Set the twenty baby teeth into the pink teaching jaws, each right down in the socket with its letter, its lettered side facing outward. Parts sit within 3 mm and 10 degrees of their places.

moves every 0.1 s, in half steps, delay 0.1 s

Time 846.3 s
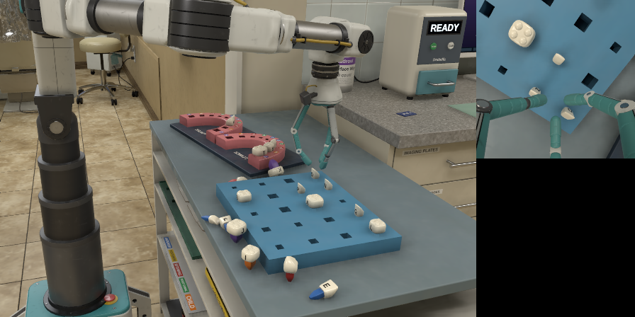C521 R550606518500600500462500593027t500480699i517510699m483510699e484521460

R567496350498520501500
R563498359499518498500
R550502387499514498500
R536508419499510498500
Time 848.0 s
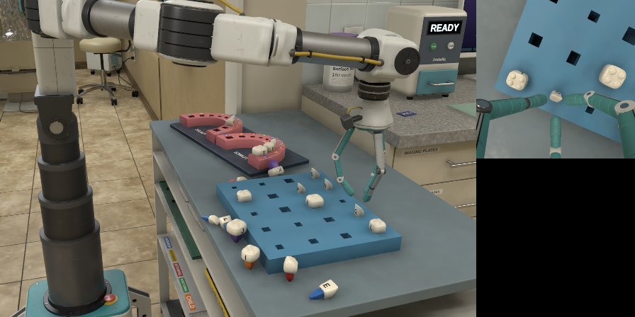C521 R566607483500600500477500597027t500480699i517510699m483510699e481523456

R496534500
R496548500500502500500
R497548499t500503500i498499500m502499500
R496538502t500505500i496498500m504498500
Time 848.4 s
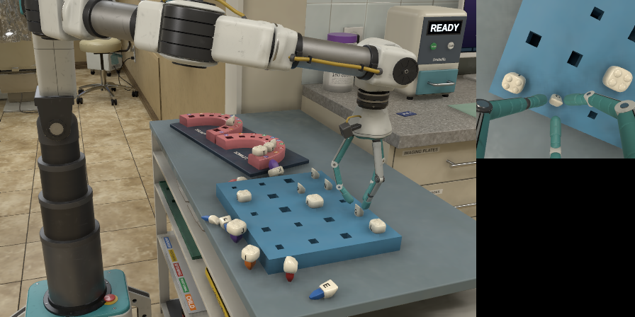C521 R566613483500600500477500597027t500480699i517510699m483510699e481523456

R496524502t500505500
Rt500505500i496498500m504498500
Rt500505500i497498500m504498500
Rt500505500i497498500m504498500
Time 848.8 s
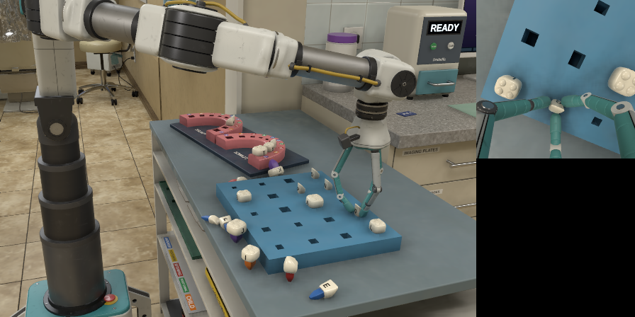C521 R566617483500600500478500597015t500487700i513507699m488507699e482526457

R496498502t500500499i501500500m500500501
Rt500505498i494497498m505497498
Rt500510496i488493495m511493495
Rt500513496i484491494m516491493
R496492502
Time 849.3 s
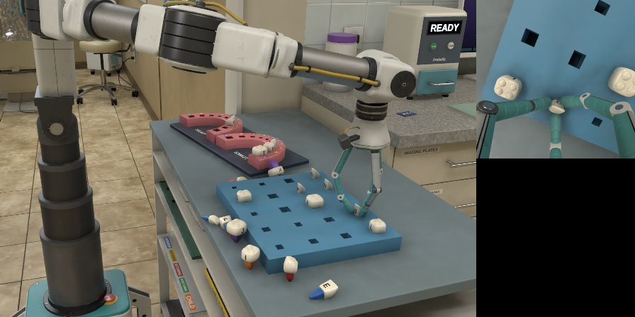C521 R566617483500600500478500597013t500488699i511507699m489506699e482526457

R496470502
R496442505500498500500
R491412516500488500500
R483398536500472500500
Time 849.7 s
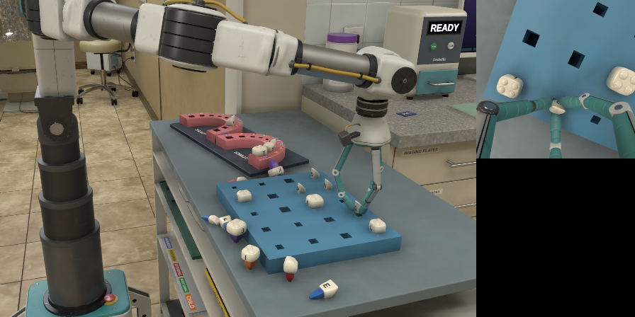C521 R566614483500600500478500597012t500489699i511506699m489507699e481525457

R469416569500444500500
R456446601498420501500
R447476621498402501500
R444490632498394501500
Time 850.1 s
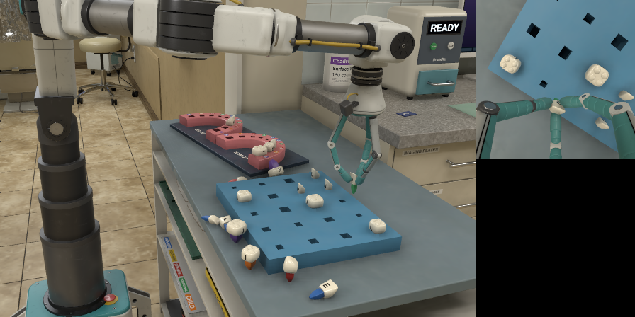C521 R563601491500600500455500589012t500489699i511507699m489507699e481520456

R443494635500390500500
R443496635500390500500e522496533
R443498635500390500500e525498539
R443498635501390502500e530498547
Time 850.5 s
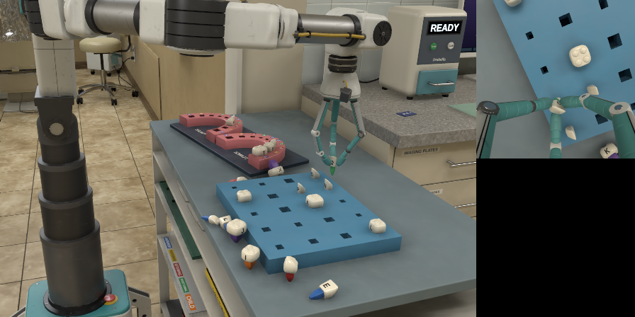C521 R555600512500600499413501549012t500489699i511507699m489507699e483519459

R442498633501390502500e529498550
R442496633501390502500
R442496633500392500500
R440498634500392500500
